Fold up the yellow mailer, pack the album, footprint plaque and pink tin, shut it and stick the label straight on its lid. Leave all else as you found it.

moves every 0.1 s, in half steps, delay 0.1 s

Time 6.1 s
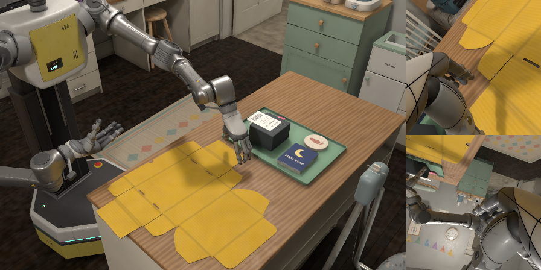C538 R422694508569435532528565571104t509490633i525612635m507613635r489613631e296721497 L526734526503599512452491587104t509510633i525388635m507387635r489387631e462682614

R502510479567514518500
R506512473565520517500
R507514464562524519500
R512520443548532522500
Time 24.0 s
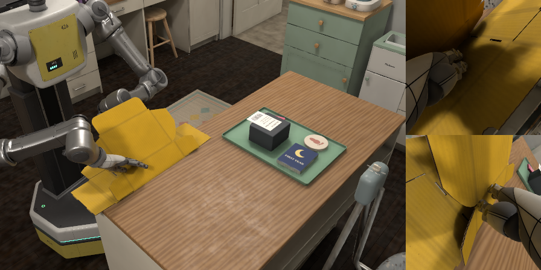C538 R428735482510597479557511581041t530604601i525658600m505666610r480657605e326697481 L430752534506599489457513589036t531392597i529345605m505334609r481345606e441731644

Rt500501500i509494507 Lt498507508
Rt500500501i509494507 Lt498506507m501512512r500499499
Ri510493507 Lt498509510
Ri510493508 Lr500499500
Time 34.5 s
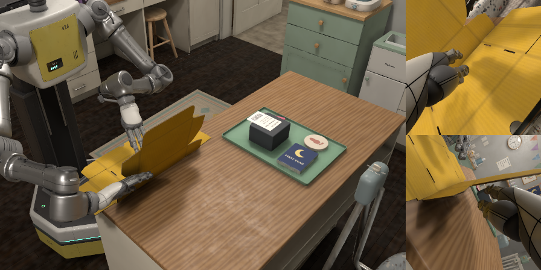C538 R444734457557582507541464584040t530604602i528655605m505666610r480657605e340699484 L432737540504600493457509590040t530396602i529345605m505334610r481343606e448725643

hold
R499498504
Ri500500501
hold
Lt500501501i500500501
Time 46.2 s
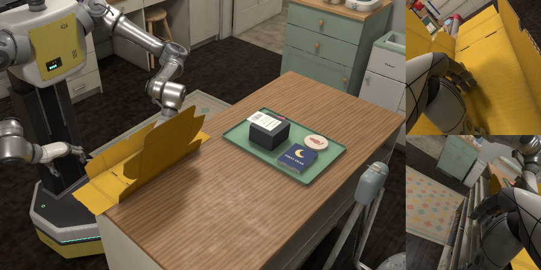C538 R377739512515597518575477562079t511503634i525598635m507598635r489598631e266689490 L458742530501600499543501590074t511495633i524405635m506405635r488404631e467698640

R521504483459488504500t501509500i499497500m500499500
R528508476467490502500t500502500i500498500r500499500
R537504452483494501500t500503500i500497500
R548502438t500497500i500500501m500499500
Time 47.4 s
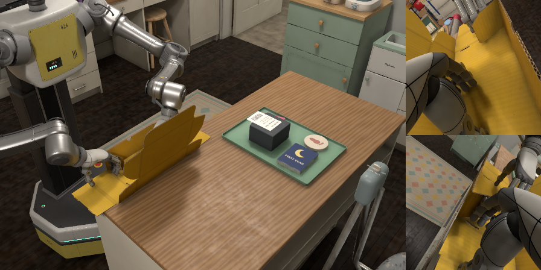C538 R412740500504600504570494571072t511506634i525595635m507595635r488596631e306697480 L458742530501600499543501590074t511495633i524405635m506405635r488404631e467698640

R522508529
R506502509498502499500 L500532507
hold
R492502490
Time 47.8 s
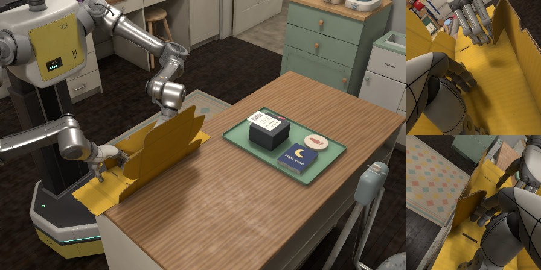C538 R417741505503600502570496571072t511506634i525595635m507595635r488596631e314699481 L458742530501600499543501590074t511495633i524405635m506405635r488404631e467698640

R477502470501500498500i501501501
R461500457502500494500
R450496460499500490500
R447492457499500490500
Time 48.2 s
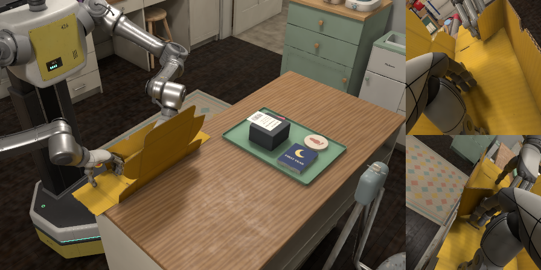C538 R411741499506600503570494571072t511507634i525596636m507596635r488596631e308698480 L458742531501600499543501590074t511495633i524405635m506405635r488404631e467698640

R449484442501504498500
R466482425504506505500i499500499
R493486413504506508500
R513492408504506508500
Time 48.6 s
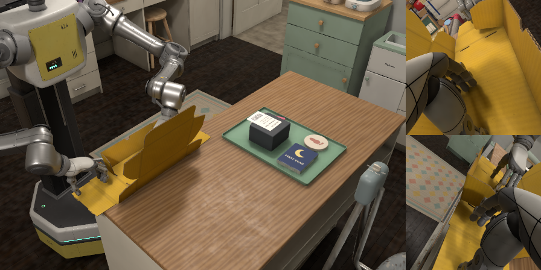C538 R402737482507600505573492568073t511507634i525595635m507596635r488596631e298691479 L458742531501600498543501590074t511495633i524405635m506405635r488404631e467698640

R524494410504508508500
R535496415503508507500
R549496422503508507500
R564498429503508507500
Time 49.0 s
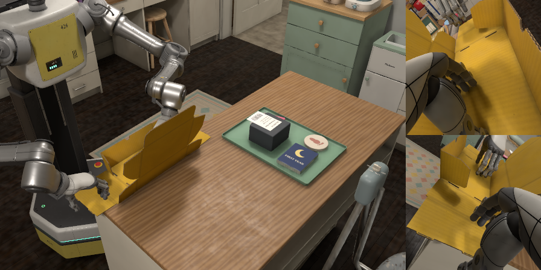C538 R407737466503600508576493565073t511506634i525596635m507596635r488596631e308690477 L458742530501600498543501590074t511495633i524405635m506405635r488404631e467698640

R573498433502506508500
R577500446502506508500
R581504465501508506500
R578508499501508506500
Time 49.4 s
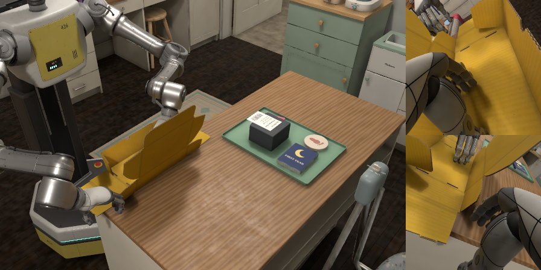C538 R422737453498599512579494560073t511506634i525596635m507596635r488596631e331688478 L458742530501600499543501590074t511495633i524405635m506405635r488404631e467698640

R569514541500508507500
R534514564499506504500
R478508555499502502500e441522492
R438504546e409518485
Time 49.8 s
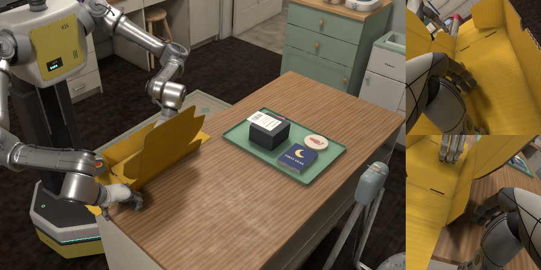C538 R432739461495599513582497557073t511506634i525596635m507596635r488596631e342689481 L458742531501600499543501590074t511495633i524405635m506405635r488404631e467698640

R436502553502500497500e406518490
R452502569502500494500
R472498582498500489500
R493496587492500487500
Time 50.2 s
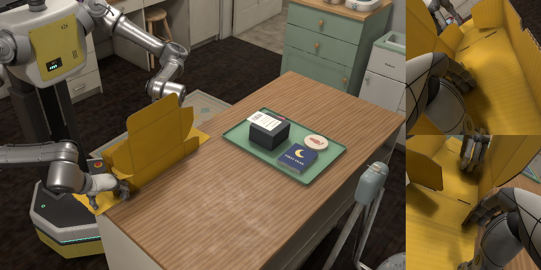C538 R420739473498599512582494556073t511506634i524595635m507596635r488596631e322693478 L458742530501600498543501590074t511495633i524405635m506405635r488404631e467698640

R515498587485500490500i501500500
R533504580486500496500
R554514577490498501500
R553514554492498504500
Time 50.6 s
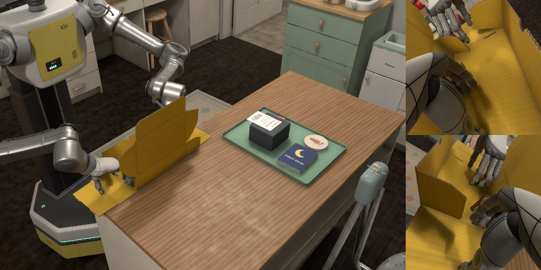C538 R424739490505600504583494556072t511506634i525595635m506595635r488596631e315697480 L458742530501600498543501590074t511496633i524406635m506406635r488404631e467698640

R527508528
R506502506
hold
R491500489501500498500
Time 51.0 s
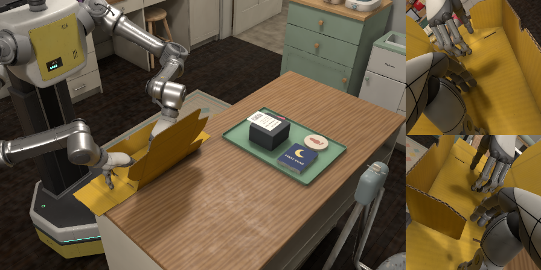C538 R429741495503600501582497557073t511506634i525595635m506595635r488596631e322699481 L458742531501600498543501590074t511495633i524405635m506405635r488404631e467698640

R469500470504500498500r500501500
R463504466501500503500
R482510481492500512500
R501512496489500517500
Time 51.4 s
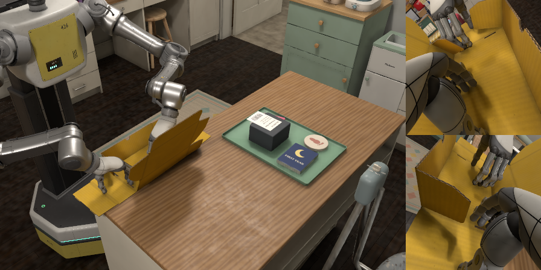C538 R423741490502600501582497557072t511507634i525595635m506595635r489596631e317698480 L458742531501600498543501590074t511496633i524405635m506406635r488404631e467698640

R504510501492500512500
hold
Ri499501501
hold
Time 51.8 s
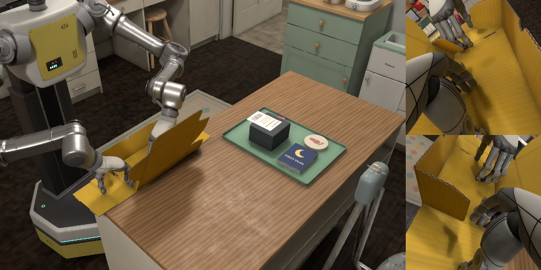C538 R423741490497600498582504557072t511507634i525595635m507595635r489596631e319696479 L458742531501600498543501590074t511495633i524405635m506405635r488404631e467698640

hold
Rm500500501
L498522506t500499501i500499501m501498501r500499501
L498498506t499505501i500493501m501492501r500493501
R500512500 L498472506501492503500t498511501i500489501m501486501r500489500
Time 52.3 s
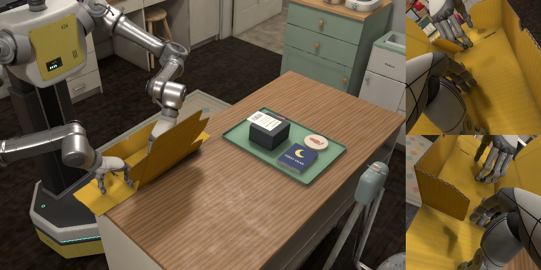C538 R423741490498600498582503557072t511507634i526595635m507595636r489596631e319696479 L458742531501600499543501590074t511495634i524404636m506405635r488403632e467698640

L499444502503472502500t498514499i500489500m500485500r500488499
Ri497501500 L494432501509456501500i500492499m500490499r500490499
Rm500501499r500499500 L486440507512446501500i500494499
Ri497501500 L476452511512440501500
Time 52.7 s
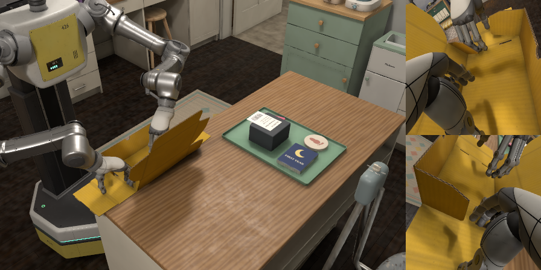C538 R423741489497600498582503557072t511507634i526595635m507595636r489596631e319696479 L457731531499600503521497598104t509509633i524390636m506388635r488388631e469695640

L466464516512440501500t500501500
Rr500501500 L458472520514440500500
Rr500501500 L454476522514440500500
L454492522512448501500
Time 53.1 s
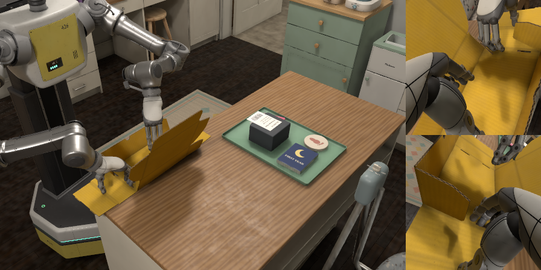C538 R423741490497600498582503557073t511507634i525595635m507596635r489596631e319696479 L448722536495599512471487595104t509510633i524389635m506387635r488387631e467695636

L454520522510462499500
Ri497501501 L463554519507478500500
Rm500500501 L482584512
L497586505
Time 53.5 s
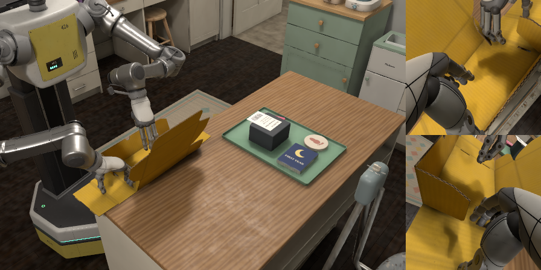C538 R423741490497600498582503557073t511507634i525595636m507596635r489596631e319696479 L441729539492599515453483587104t509510633i524389635m506387635r488387631e464699634

L501556503500500500500
R500504493501502498500i498502500m500499500 L500528500
R497488479512500489500 L500518500
R488474461520500484500 L501518503
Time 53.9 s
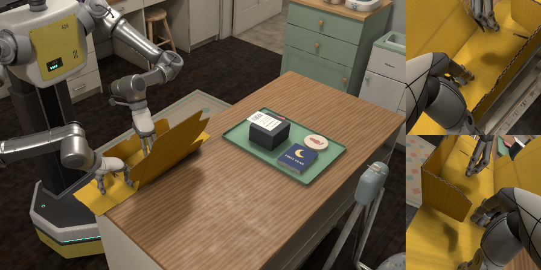C538 R423741489499600501582500557073t511507634i523596636m507596636r489596631e319696479 L441739539493599514453484587104t509511633i524389635m506389634r488387631e461706636

R471472440521504487500i502499499 L499518504m500497501
R462482431526510491500 Lm500496502
R464490435535518490500 Lt500499501m501495502
R476492443543524486500
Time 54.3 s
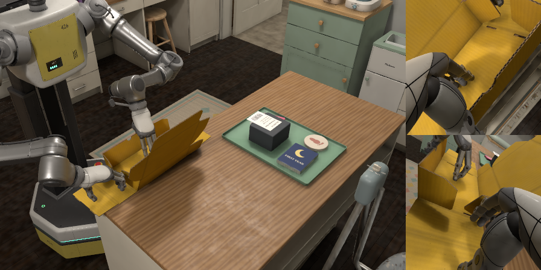C538 R417736475511597523585478549072t511506634i525595635m507595636r489596631e310696479 L441740539494599512453486587104t509511633i524389635m506390635r488387631e461707637

R492488451546524485500 Lm501494502
R510482459548524486500 Lt500498501m501493502
R525476469548524486500 Lm501492501
R533474476548526486500
